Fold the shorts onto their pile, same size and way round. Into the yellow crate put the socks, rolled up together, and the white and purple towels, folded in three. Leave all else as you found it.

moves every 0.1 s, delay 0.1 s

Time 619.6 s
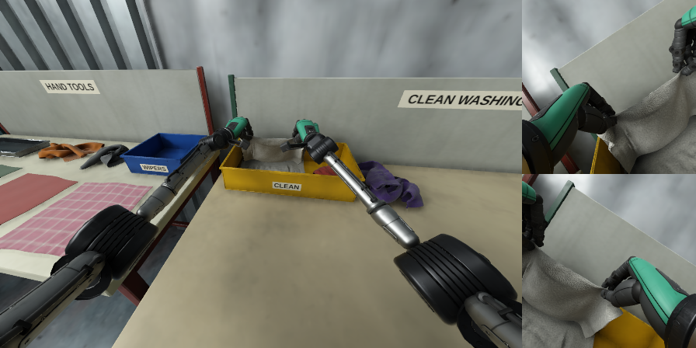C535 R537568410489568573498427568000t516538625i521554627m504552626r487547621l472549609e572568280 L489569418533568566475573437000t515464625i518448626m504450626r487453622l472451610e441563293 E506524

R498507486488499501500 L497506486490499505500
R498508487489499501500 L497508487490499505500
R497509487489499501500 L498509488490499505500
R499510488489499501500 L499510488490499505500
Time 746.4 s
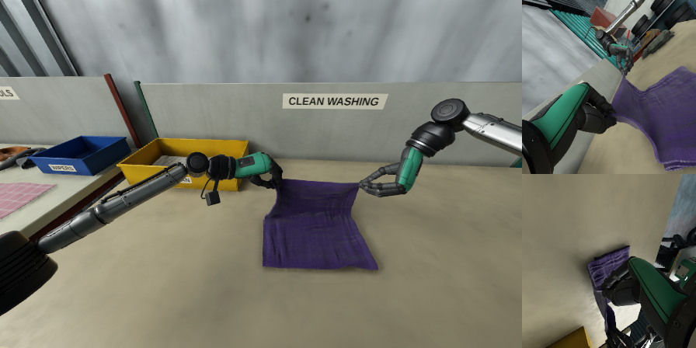C535 R576575347431559543512567427000t514541624i523550626m503550626r487547622l472549610e616537262 L511577351554579529420558488000t513464625i519448626m504450626r487453622l472451610e406562280 E506524

R499516517498503500500 L500515515498494500500
R499516518498503499500 L500516516498494501500e506500504
R499516518499503499500 L500516516499494501500e506500504
R498516518 L499516516499493500500e506501503
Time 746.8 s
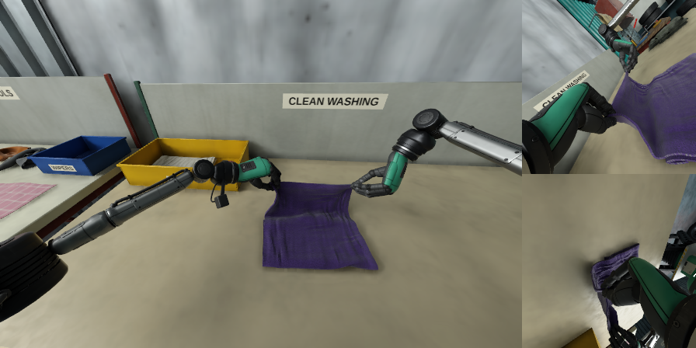C535 R576582354433560543510565425000t514541624i523550626m503550626r487547622l472549610e609539269 L511584357551580531421558480000t513464625i519448626m504450626r487453622l472451610e409564281 E506524

R499517518501502500500 L500516515499493500500
R499516518503502500500 L501516515499492500500
R499516518504502500500 L500516516499492500500
R499516518504502500500 L500516516499492500500
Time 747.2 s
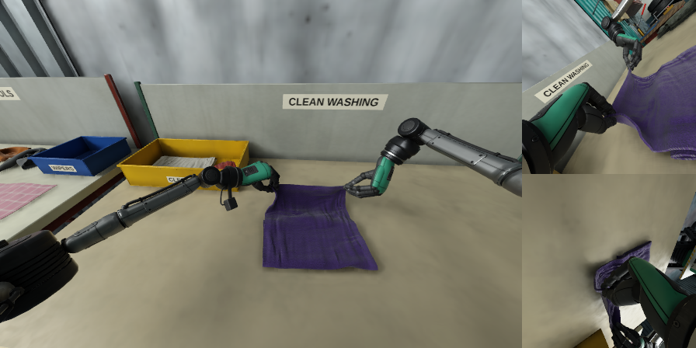C534 R575589362434560546508566425000t514541624i523550626m503550626r487547622l472549610e602541275 L511591364547581534423557472000t513464625i519448626m504450626r487453622l472451610e412565282 E506524

R499516518504502500500 L500516516499492501500
R499514517504502500500 L500515515499492501500
R499512516503502500500 L500513514500493500500
R500510513502502500500 L500510511500495500500
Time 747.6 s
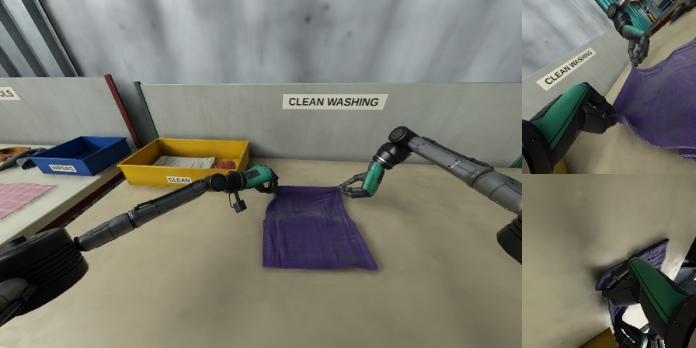C534 R575595369435557550506570429000t514541624i523550626m503550626r487547622l472549610e594544280 L511598371543582538426556462000t513464625i519448626m504450626r487453622l472451610e415565284 E506524

R500507509502501500500 L500507508500496500500
L500503504
R500500501
hold
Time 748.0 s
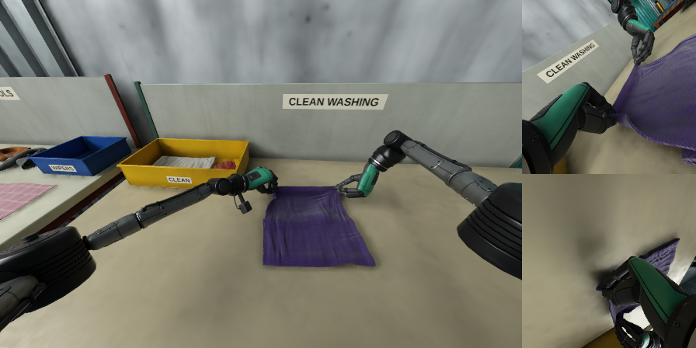C534 R575598373435555552505572430000t514541624i523550626m503550626r487547622l472549610e586544284 L511601374541582540429556458000t513464625i519448626m504450626r487453622l472451610e417566285 E506524

R500500500
hold
hold
R500497497 L500497497500501500500
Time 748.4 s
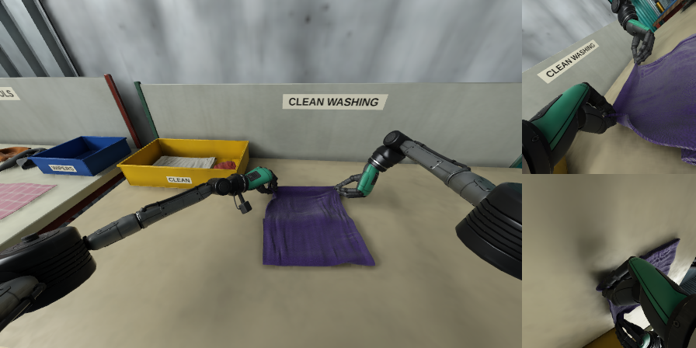C534 R575599373435555553505572431000t514541624i523550626m503550626r487547622l472549610e585544284 L511601374541582540429556458000t513464625i519448626m504450626r487453622l472451610e417566285 E506524

R501493493499500500500 L500494494500502500500
R502489489 L500490490500503500500
R501487486498499500500 L500487488501504500500
R501485483 L499484485501505500500e489493497
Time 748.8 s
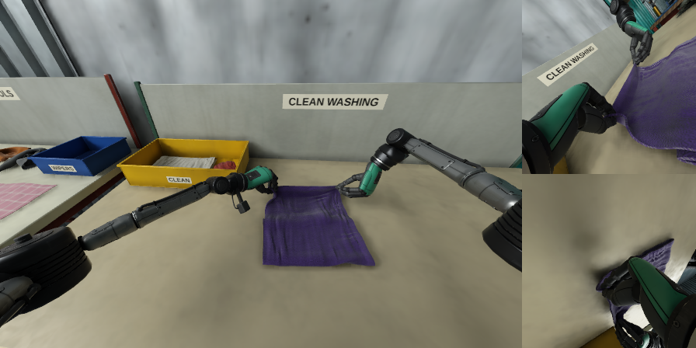C534 R575596370436556552505571430000t514541624i523550626m503550626r487547622l472549610e592544281 L511598372542582539428556460000t513464625i519448626m504450626r487453622l472451610e416565284 E506524

R500483482498498500500 L499483484500506500500e489493497
R501482481498498500500 L499482483500507500500e490495496
R501481481497498500500 L500482483501507500500
R501481482 L499482483501506500500
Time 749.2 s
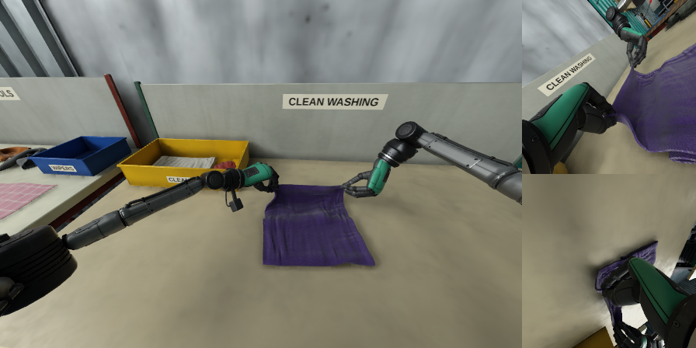C534 R575589363435558549507569428000t514541624i523550626m503550626r487547622l472549610e602542275 L511591365545581536424557467000t513464625i519448626m504450626r487453622l472451610e411563283 E506524

R500482482498498500500e515490489 L499482483501506500500
R500482482497498500500 L499482484500506500500
R501481483 L500482484501506499500
R501481483500498500500 L500481484501506499500
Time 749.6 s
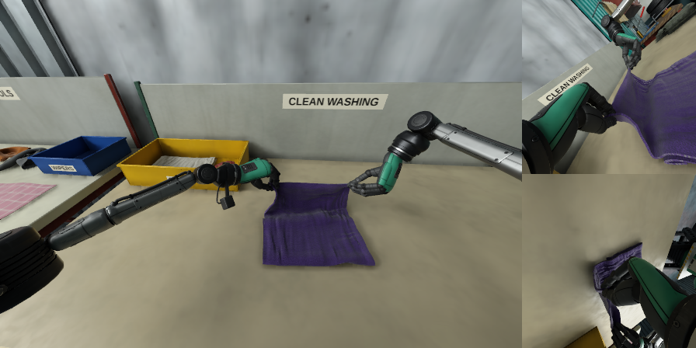C534 R575582356434560546508566426000t514541624i523550626m503550626r487547622l472549610e608539270 L511584359548581533422557474000t513464625i519448626m504450626r487453622l472451610e408561281 E506524

R501481483502497500500 L499482483502506500500
R500481483503497501500 L499481483503507500500
R500481483503497501500 L499481483503507499500
R501481484503497501500 L499481484503507499500
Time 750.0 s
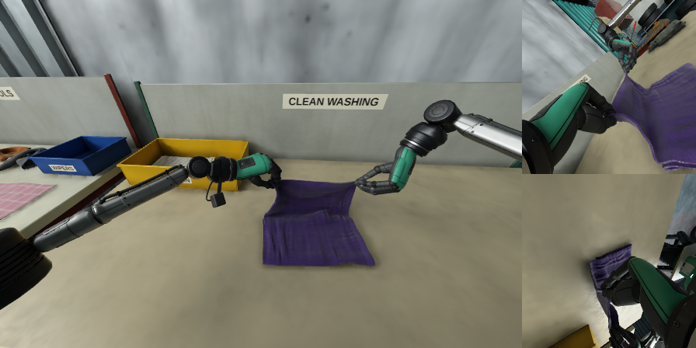C534 R576574349432558545510569428000t514541624i523550626m503550626r487547622l472549610e614537264 L511576352552579532420558484000t514464625i519447626m504450626r487453622l472451610e405560280 E506524

R501481484502497501500 L499481484503507499500
R500480484502497501500 L499481484503506500500e494493497
R500480484503497501500 L498480484503506500500e494493498
R500480484503497501500 L499480484503507499500e495494498
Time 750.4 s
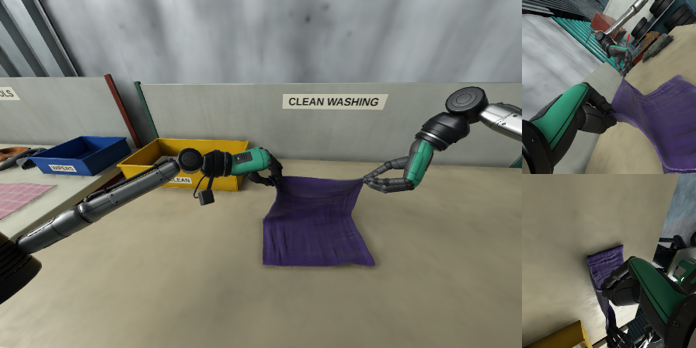C534 R576566342430556545513571431000t514541624i523550626m503550626r487547622l472549610e619535258 L511569345555578531420559493000t514464625i519447626m504450626r487453622l472451610e402559278 E506524

R501481483503497500500 L499482484502507499500e496497498
R500479484503496500500 L499480485503506499500
R500481484503496501500 L499481484503506500500
R500481484503497501500 L499481483503507500500
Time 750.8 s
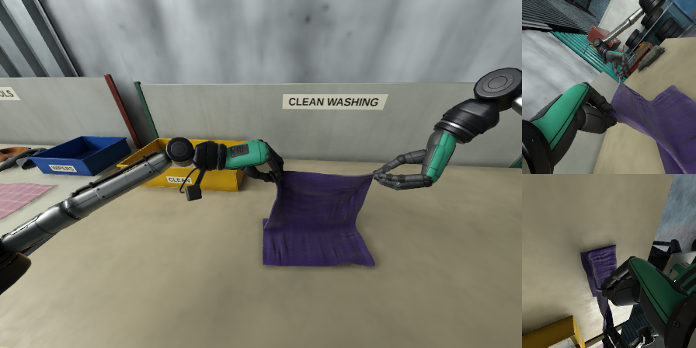C534 R576558336428553544516575435000t514541624i523550626m503550626r487547622l472549610e622533252 L511561339559576529420560503000t514464625i519447626m504450626r487453622l472451610e400557277 E506524

R500480484503497501500 L499481483503507499500
R500480483503497501500 L498481483504507498500
R500481482504496501500 L498482483504506498500
R500482481504496502500 L498482482504507497500
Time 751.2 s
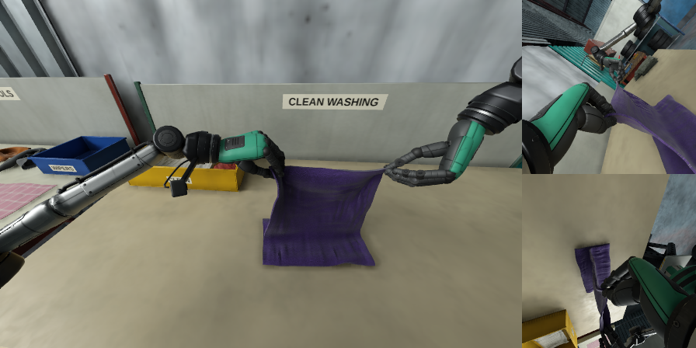C534 R576550329425550543517578439000t514541624i523550626m503550626r487547622l472549610e625532247 L510553332562573527422561514000t514464625i519447626m504450626r487453622l472451610e399556276 E506524

R500482480504495502500 L499483481505507497500
R500482480505495502500 L499483480505507496500
R499482481505495502500 L498483480505507496500
R499481482505496502500 L498483482505507496500e497499497
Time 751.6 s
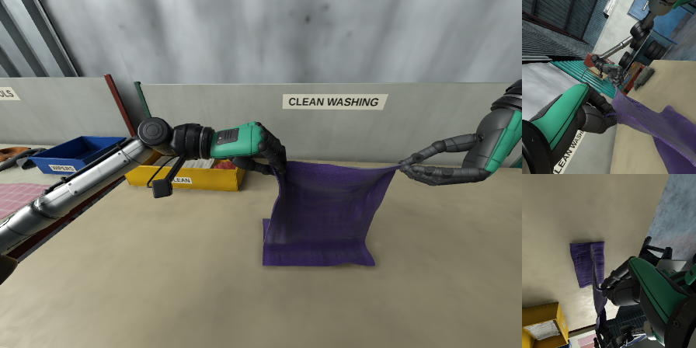C534 R576543321421545542519582446000t514541624i523550626m503550626r487547622l472549610e627531241 L510546324568569525427563525000t514464625i519447626m504450626r487453622l472451610e398557275 E506524

R499480484504496502500 L498482484505507497500
R500480487504495502500 L498481487505507497500
R500480490504495501500 L499481490505506497500
R500476494504497501500 L499477494504505497500
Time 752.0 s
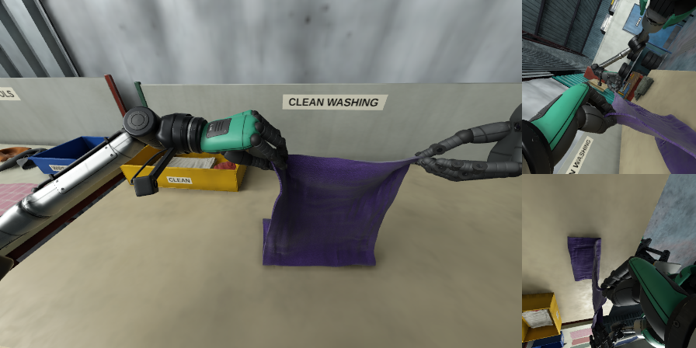C534 R575535315418541539520586452000t514541624i523550626m503550626r487547622l472549610e629531236 L510538318573564524433564537000t514464625i519447626m504450626r487453622l472451610e397557274 E506524

R500473497503499501500 L499475496503503498500
R500477499502500501500 L500479498502501499500
R499485501 L500486502
R500494509499501500500 L501494510499499500500
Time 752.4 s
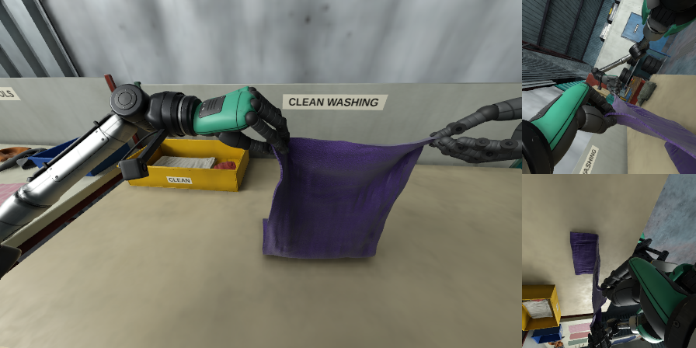C534 R575526314417538540520588456000t514541624i523550626m503550626r487547622l472549610e629529237 L510529317576561524435564542000t514464625i519447626m504450626r487453622l472451610e399555276 E506524

R500500519497502499500e494494517 L501499519497498502500e506495508
R500504528496503499500e491493522 L502504527496497503500e509494510
R501505531496503498500 L501505531497497503500e511495511
R501507528496503498500 L502506528497496502500e511497510
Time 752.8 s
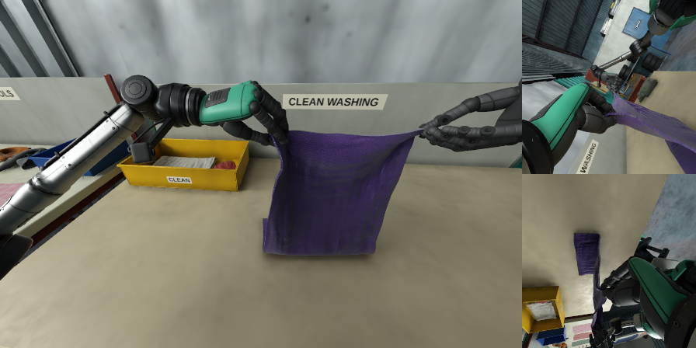C534 R575526322418541540519586452000t514541624i523550626m503550626r487547622l472549610e626527244 L510530325573564523433564537000t514464625i519447626m504450626r487453622l472451610e402553280 E506524

R501508523497503498500 L501508524496496502500e508497507
R500511519497504499500 L502511520496495502500e505499504
R500515517497504499500 L501514518496494503500
R500520516497504499500 L501518516496493503500
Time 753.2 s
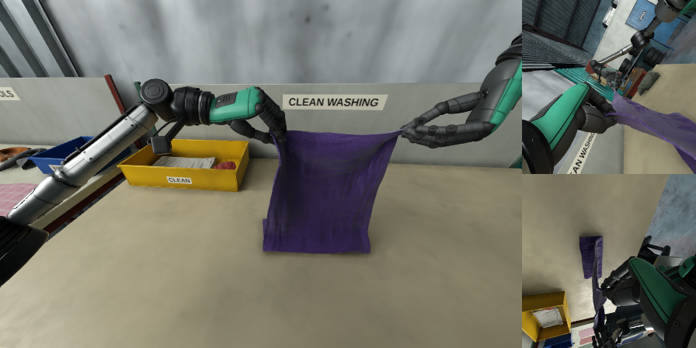C534 R576530331421545541519582447000t514541624i523550626m503550626r487547622l472549610e622526252 L510534335570567524429564530000t514464625i519447626m504450626r487453622l472451610e405552283 E506524

R500521516497503499500 L501519515496493502500
R500522514497503499500 L501521514496494502500
R500521513497503499500 L501520513496494502500
R501521512497504499500 L501519512496495503500
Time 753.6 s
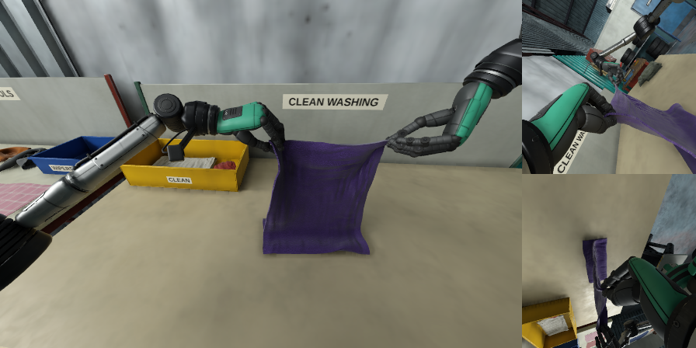C534 R576539338423548542518580442000t514541624i523550626m503550626r487547622l472549610e620527256 L510542341565571525424563519000t514464625i519447626m504450626r487453622l472451610e406554283 E506524

R500520512498504499500 L501519512496495503500
R500521511498503499500 L501520512496495502500
R500522511498503499500 L501521511496495502500
R500521509498503499500 L501520510496496502500e501500501
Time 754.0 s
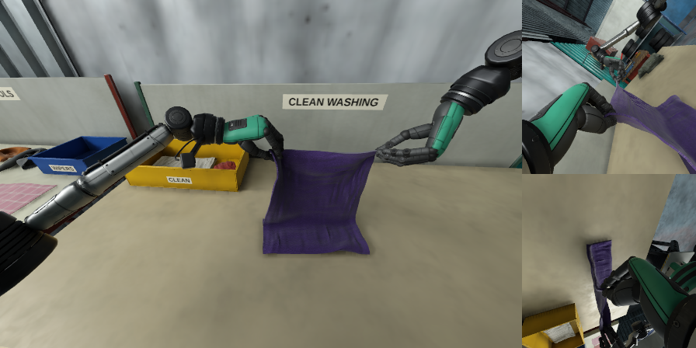C534 R576548343426551544516577438000t514541624i523550626m503550626r487547622l472549610e618530259 L511551346561575526421561510000t514464625i519447626m504450626r487453622l472451610e407555283 E506524

R500518508498503499500 L501517509497496502500
R500514505 L500513506498497502500
R500511503499501500500 L500510503499498501500
R500506501499501500500 L500505501
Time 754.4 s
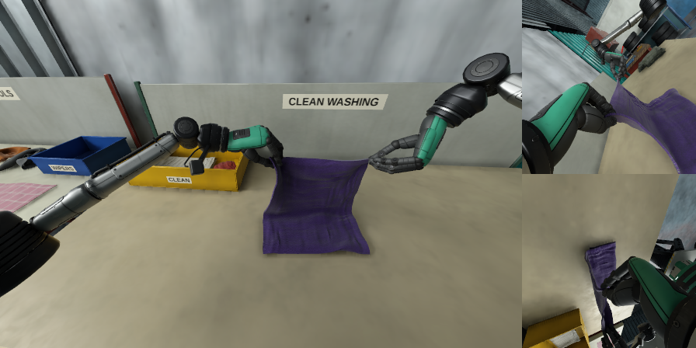C534 R576555346428552545515576436000t514541624i523550626m503550626r487547622l472549610e617532260 L511557349558578525419559504000t514464625i519447626m504450626r487453622l472451610e407555283 E506524

L500502500500499500500
R500499500 L500499500
hold
hold
hold
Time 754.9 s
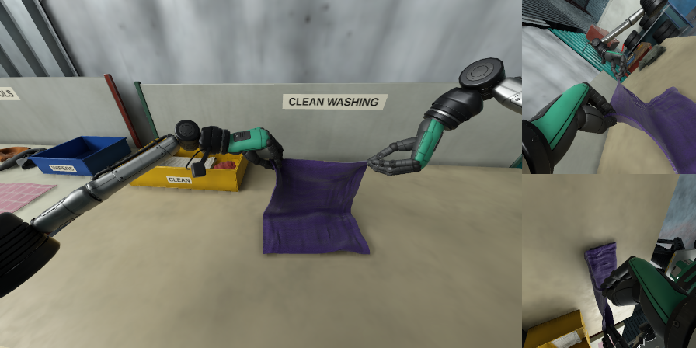C534 R576556346428553545514575435000t514541624i523550626m503550626r487547622l472549610e617532261 L511558349558578526419559503000t514464625i519447626m504450626r487453622l472451610e407556283 E506524

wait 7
R500503503 L500503502499499500500
R500506506 L500506506499497500500
R500511510501501500500 L500511510498496500500
R500514513e495502506 L501514513498495500500
